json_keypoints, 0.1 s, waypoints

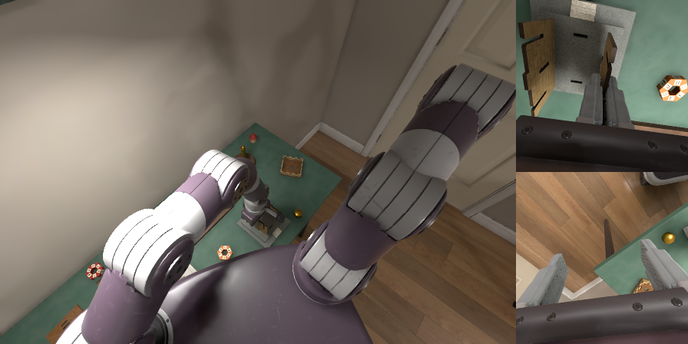R 226 -507 1050, 0 0 -100, 0 100 0, 94. L 327 -133 895, 0 0 -100, -49 87 0, 8. Base. Camera 7 -27 1751, 51 -18 -84, -34 -94 0
{"right": {"points": [225.9, -507.5, 1170.0, 225.6, -564.3, 1049.9, 225.6, -450.3, 1050.1]}, "left": {"points": [326.5, -133.6, 1015.1, 319.8, -121.2, 895.1, 333.3, -145.3, 895.1]}, "base": [0.0, 0.0, 0.000]}

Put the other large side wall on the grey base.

{"right": {"points": [226.2, -507.2, 1170.1, 226.1, -564.0, 1050.0, 226.1, -450.0, 1050.1]}, "left": {"points": [324.8, -134.6, 1005.1, 319.1, -125.7, 885.2, 328.8, -143.2, 885.1]}, "base": [0.3, 0.3, -0.001]}
